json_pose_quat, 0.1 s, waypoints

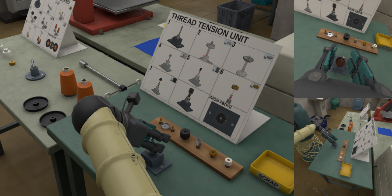R 693 -213 79, 75 1 -66, 1 -100 0, 42. Camera 251 -683 620, 56 63 -54, 75 -67 0
{"arm": {"position": [0.693, -0.213, 0.079], "rotation": [0.001, -0.912, -0.006, -0.410], "gripper": 0.042}}

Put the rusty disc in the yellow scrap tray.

{"arm": {"position": [0.693, -0.213, 0.080], "gripper": 0.024}}
